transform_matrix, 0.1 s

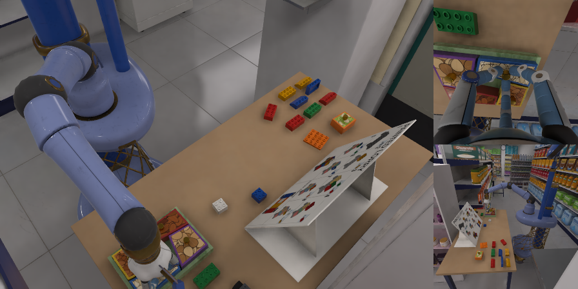R 656 -54 59, 1 1 -100, -23 -97 -1, 16, tips 0 -15 146, 13 8 146, -15 9 146. Base. Camera 946 -70 873, -53 33 -78, 52 85 0
matrix: 0.973 -0.230 0.005 0.656 -0.230 -0.973 0.012 -0.054 0.002 -0.013 -1.000 0.059; gripper: 0.016; thumb: 0.000 -0.015 0.146; index: 0.013 0.008 0.146; middle: -0.015 0.009 0.146
base: 0.000 0.000 0.000

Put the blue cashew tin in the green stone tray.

matrix: 0.973 -0.232 0.004 0.656 -0.232 -0.973 0.011 -0.054 0.002 -0.011 -1.000 0.059; gripper: 0.037; thumb: 0.000 -0.027 0.146; index: 0.023 0.013 0.146; middle: -0.025 0.014 0.146
